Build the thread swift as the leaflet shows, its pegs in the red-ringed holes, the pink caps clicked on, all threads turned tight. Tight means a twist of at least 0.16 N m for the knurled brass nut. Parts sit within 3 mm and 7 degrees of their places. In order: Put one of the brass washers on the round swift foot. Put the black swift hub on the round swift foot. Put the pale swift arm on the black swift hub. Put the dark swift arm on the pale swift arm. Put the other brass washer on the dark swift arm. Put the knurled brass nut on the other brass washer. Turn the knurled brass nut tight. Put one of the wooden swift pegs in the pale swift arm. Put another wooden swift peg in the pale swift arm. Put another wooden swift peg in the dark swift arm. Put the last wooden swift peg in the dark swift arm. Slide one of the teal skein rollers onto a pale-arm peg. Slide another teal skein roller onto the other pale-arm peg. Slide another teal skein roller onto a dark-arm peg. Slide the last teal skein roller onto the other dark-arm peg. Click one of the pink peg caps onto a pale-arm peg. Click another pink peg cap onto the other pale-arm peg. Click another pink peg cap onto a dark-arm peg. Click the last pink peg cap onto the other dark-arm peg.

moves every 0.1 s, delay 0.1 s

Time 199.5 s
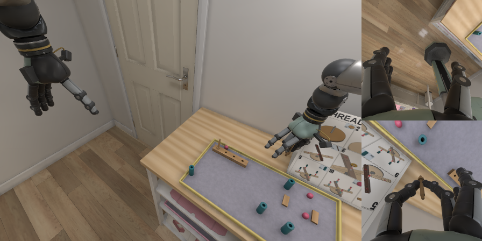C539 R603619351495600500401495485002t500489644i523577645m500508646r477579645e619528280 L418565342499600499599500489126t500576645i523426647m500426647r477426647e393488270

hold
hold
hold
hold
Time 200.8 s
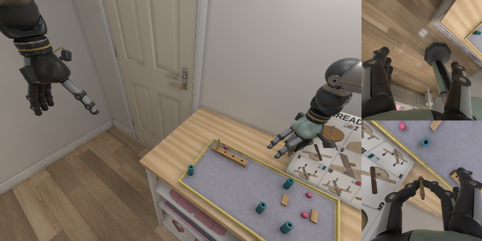C539 R604618351495600500401495486002t500489644i523577645m500508646r477579645e620528280 L418565342500600499599500489126t500576645i523426647m500426647r477426647e394488269

B485465452
B481456442
B479452436
B479452435
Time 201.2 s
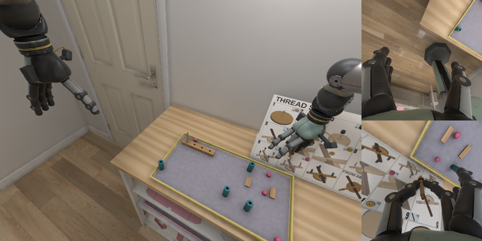C539 R605618350495600500401495486002t500489644i523577645m500508646r477579645e616528282 L419565342499600499599501489126t500576645i523426647m500426647r477426647e390487268

R496498499 B481456440
B484464450
B488473462
B494486480
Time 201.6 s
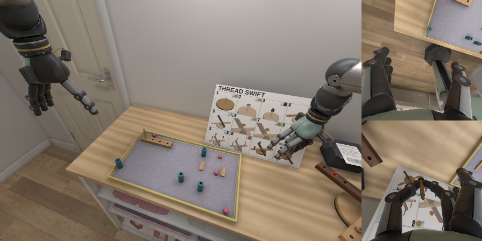C539 R603618351494600500401495486002t500489644i523577645m500508646r477579645e616528282 L417565342499600499599501489126t500576645i523426647m500426647r477426647e390488270

hold
hold
hold
hold
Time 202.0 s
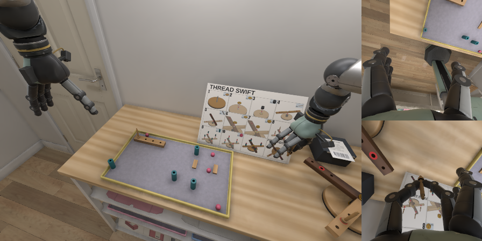C539 R603618351495600500401495485002t500489644i523577645m500508646r477579645e620528279 L417566342500600499599500489126t500576645i523426647m500426647r477426647e394488270

hold
hold
hold
hold
